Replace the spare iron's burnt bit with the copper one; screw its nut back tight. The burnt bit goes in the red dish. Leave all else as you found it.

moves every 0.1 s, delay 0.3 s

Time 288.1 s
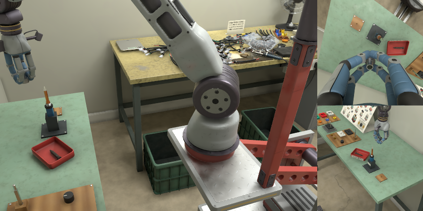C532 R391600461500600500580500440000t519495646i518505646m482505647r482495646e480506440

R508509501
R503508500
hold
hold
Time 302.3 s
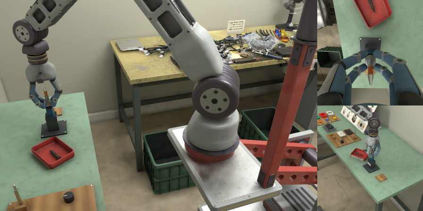C532 R400624462500600500415500447015t519485647i518515646m482515647r482485646e477508442

R500500500500441500500
R500500500500441500500t500502500i500499500m500498500r500501500
R500500500500441500500t500505500i500495500m500495500r500505500
R500500500500441500500m500495500
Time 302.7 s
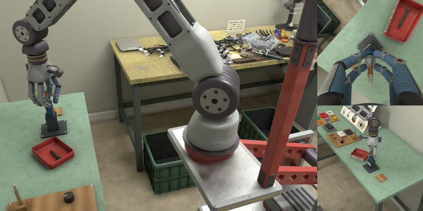C532 R400624462500600500483500401015t519485647i518515646m482515647r482485646e477508442

R500500500500441500500t500505500i500495500m500495500r500505500
R500500500500445501500t500505500i500495500m500494500r500505500
R500500500500464501500t500505500i500495500m500494500r500505500
R500500500500485500500t500504500i500495500r500505500
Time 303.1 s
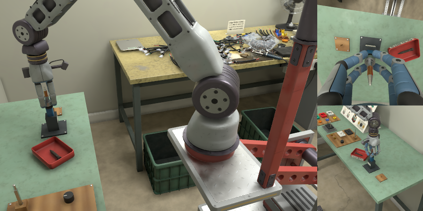C532 R400624462500600500561500421006t519489647i518511647m482511647r482489647e477508442

R500500500t500503499i500495498m500494498r500505498
Rt500510495i500486493m500486493r500514493
R500500500500504500500t500513494i500482491m500481490r500518491
R500500500500523500500
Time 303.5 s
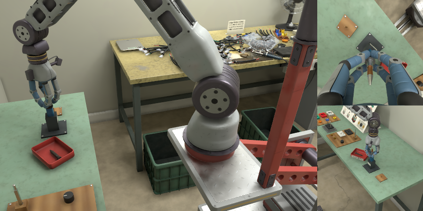C532 R400624462500600500589500454000t519494647i518508647m482507647r482492647e477508442

R500500500500545500500
R500500500500557500500
R500500500500559500500i500483492m500482491r500517492
R500500500500559500500t499513493i500480490m500480489r500519490
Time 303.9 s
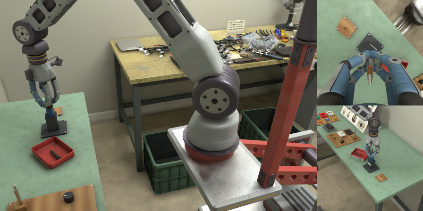C532 R400624462500600500577500437000t519495646i518506646m482505647r482494646e477508442

R501500500500559500500t499515492i500478488m500477487r500521488
R501500500500559500500i500477488r500522488
R500500500499559500500
R500500500499560500500
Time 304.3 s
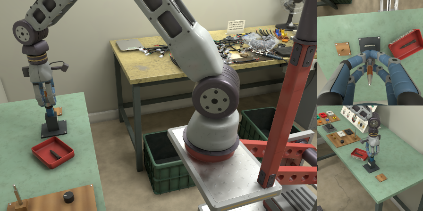C532 R400624462500600500506500400000t519495646i518506646m482505647r482495646e477508442

R500500501500560499500
R500500500500559499500
R500500500500559500500
R501500500500559500500
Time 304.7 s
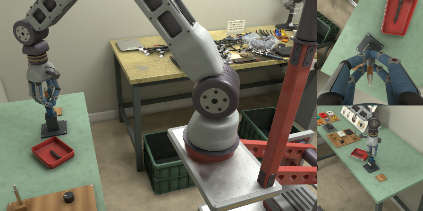C532 R400624462500600500429500429000t519495646i518506646m482505647r482495646e477508442

R501500500500559500500
R500500500500559500500
R500500500500560500500
R500500500500560500500
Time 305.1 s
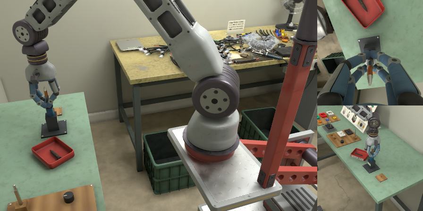C532 R400624462500600500400500504000t519495646i518506646m482505647r482495646e477508442

R500500500500559500500
R500500500500559500500
R501500500500559500500
R501500500500559500500
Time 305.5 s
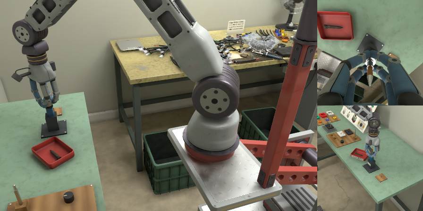C532 R400624462500600500436500577000t519495646i518506646m482505647r482495646e477508442

R500500500500559500500
R500500500500560500500
R500500500500560500500
R501500500500559500500
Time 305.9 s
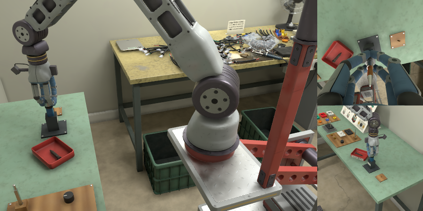C532 R400624462500600500514500599000t519495646i518506646m482505647r482495646e477508442

R500500500500559500500i500478488
R500500500500559500500t500510494i500485491m500484491r500515492
R500500500499556500500t500498498i500499497m500498497r500501498
R500500500499536500500t500491500i500508500m500508500r500491500
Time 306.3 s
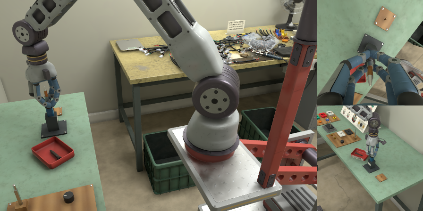C532 R400624462500600500583500556000t519495646i518505646m482505647r482495646e477508442

R500500500500515500500t500491501i500509501m500509501r500491501
Ri500509502m500508501r500492501
Ri500505501
R500500500500496500500i500502500
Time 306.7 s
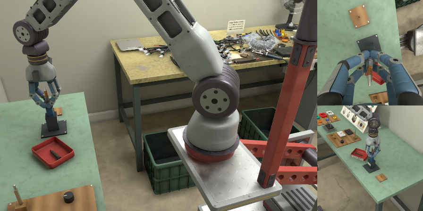C532 R400624462500600500600500496004t519489646i518509645m482509646r482491646e477508442

R500500500500477500500
R500500500500455500500
R500500500500443500500
R500500500500441500500
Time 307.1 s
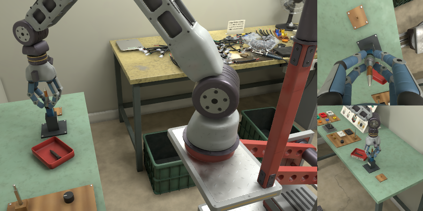C532 R400624462500600500600500500014t519485647i518515647m482515647r482485646e477508442

R500500500500441500500
R500500500500441500500
R500500500500441501500
R500500500500441501500
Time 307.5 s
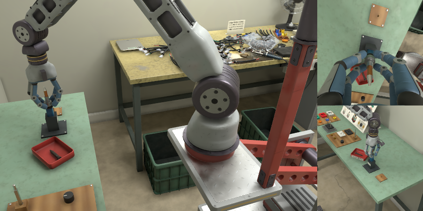C532 R400624462500600500571500571014t519485647i518515646m482515647r482485646e477509442

R500500500500441500500
R500500500500440500500
R500500500500440500500
R500499500500441500500
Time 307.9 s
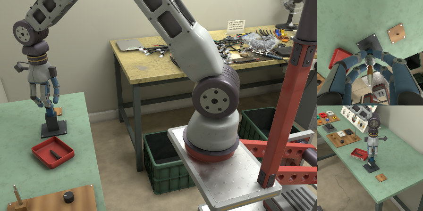C532 R400624462500600500495500600014t519485647i518515646m482515647r482485646e477508442

R500500500500441500500
R500500500500441501500
R500500500500441501500
R500500500500441500500
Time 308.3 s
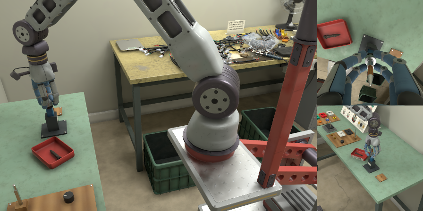C532 R400624462500600500423500563014t519485647i518515646m482515647r482485646e477508442

R500500500500441500500
R500500500500441500500
R500500501500440500500
R500500501501440500500
